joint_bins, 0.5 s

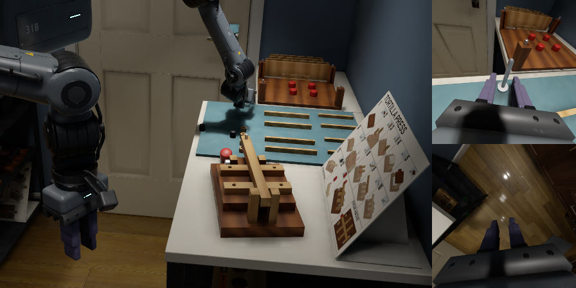R joints 102 63 -117 118 -73 -3 -27, 399 -330 204, 0 0 -100, -17 -99 0, 24. L joints 57 70 -124 67 -43 -49 21, 228 818 41, -10 88 -47, 99 11 0, 34. Torso joints 690. Base. Camera 885 -887 759, -37 82 -45, 90 44 5

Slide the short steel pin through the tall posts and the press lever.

128 128 128 128 128 128 128 64 128 128 128 128 128 128 128 0 128 128 128 128
